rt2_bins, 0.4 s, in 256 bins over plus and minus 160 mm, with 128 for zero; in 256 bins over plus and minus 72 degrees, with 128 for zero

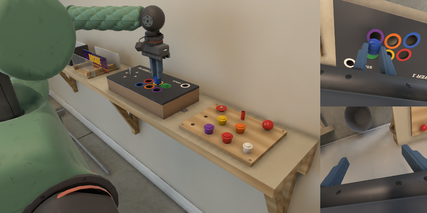R 656 -340 320, 0 0 -100, 0 100 0, 110. L 569 312 136, 0 0 -100, -7 100 0, 23. Camera 60 -426 491, 50 72 -49, 80 -60 -7

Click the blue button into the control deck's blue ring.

0 128 129 129 128 128 128 0 112 191 127 128 128 128 222
